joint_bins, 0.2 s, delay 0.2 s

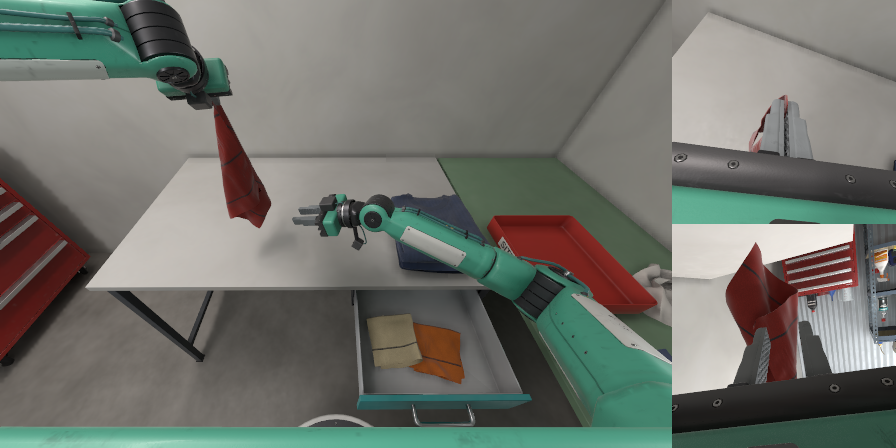R joints 55 27 -66 100 77 -30 -18, 614 95 1020, 29 91 -31, -95 30 -1, 29. L joints 136 43 -125 106 68 -63 -99, 704 268 1281, 79 16 -59, 21 -98 2, 2. Torso joints 676. Base. Head 0 45. Camera 137 1 1469, 70 0 -71, 0 -100 0

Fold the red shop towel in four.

128 128 128 128 128 128 128 67 128 118 126 123 134 110 146 0 128 128 128 128 128 128
